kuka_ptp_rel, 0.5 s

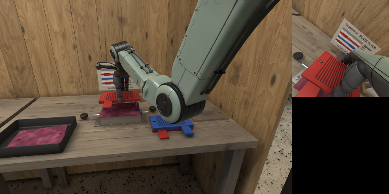R joints 37 18 94 -15 -77 23, 548 -397 966, 1 -1 -100, 48 -88 2, 115, tips 20 -12 148, 27 123 150, 5 122 150, -16 122 145. Torso joints 763. Base. Camera 158 280 1261, 32 -87 -37, -94 -35 0

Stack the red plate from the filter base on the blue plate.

PTP_REL {A1 0.60, A2 -0.60, A3 8.19, A4 0.65, A5 -7.17, A6 -2.46}
GRIP(100.7)
SET_thumb({thumb_x -1.9, thumb_y 0.9, thumb_z -0.2})
